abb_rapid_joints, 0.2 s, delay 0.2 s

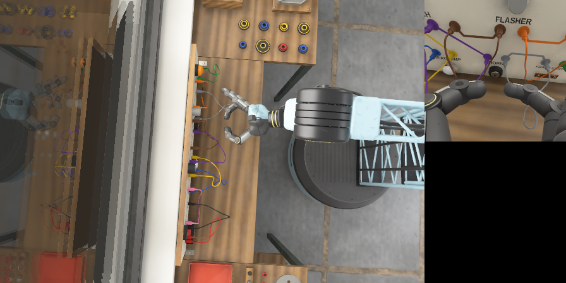R joints 0 76 -9 117 -9 -77 99, 740 -67 138, 89 5 -44, 4 -100 -2, 25, tips 0 -25 158, 30 123 159, 0 23 160, -30 125 157. Torso joints 815. Base. Camera 792 120 1467, 0 -9 -100, -100 -3 1
MoveAbsJ [0.3,76.0,-9.5,116.9,-9.2,-77.4,99.1], vmax, fine, tool0;
g_MoveTo 24.9;
Set_thumb [0.0,-25.3,157.7];
Set_index [30.3,122.7,158.8];
Set_middle [0.0,22.9,159.8];
Set_ring [-30.3,124.5,156.8];
Set_torso [815.0];
Set_base [0.0,0.0,0.0];

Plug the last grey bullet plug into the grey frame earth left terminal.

MoveAbsJ [-0.1,74.9,-8.6,117.6,-9.1,-75.4,99.5], vmax, fine, tool0;
g_MoveTo 25.3;
Set_thumb [0.0,-25.9,157.6];
Set_index [30.3,124.9,157.2];
Set_middle [0.0,23.8,159.7];
Set_ring [-30.3,124.9,156.5];
